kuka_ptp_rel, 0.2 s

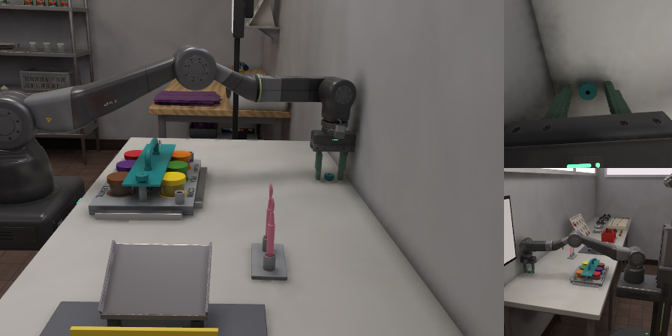R joints -13 81 10 0 89 102, 833 105 874, 0 0 -100, -100 -1 0, 50. Torso joints 453. Base. Camera 558 -970 1268, 6 94 -33, 100 -5 4

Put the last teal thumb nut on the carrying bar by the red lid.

PTP_REL {A1 -0.03, A2 0.23, A3 -0.42, A4 -0.02, A5 0.30, A6 0.03}
GRIP(22.4)
